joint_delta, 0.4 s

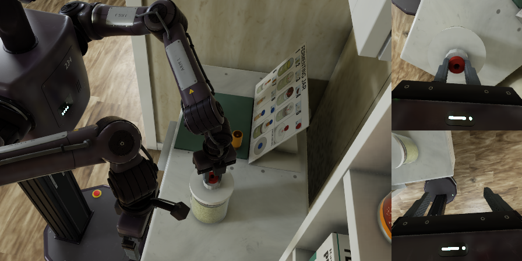R joints 155 45 -142 108 -80 39 136, 443 -296 367, 0 0 -100, 0 -100 0, 110. L joints 108 -5 -118 64 -70 29 -77, 549 -35 205, 0 -1 -100, 83 56 0, 31. Torso joints 818. Base. Camera 607 -571 1095, -13 61 -78, 97 24 2

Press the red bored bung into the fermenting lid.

R496495500493501502497500 L494495494491501503496470 T499 B500500500
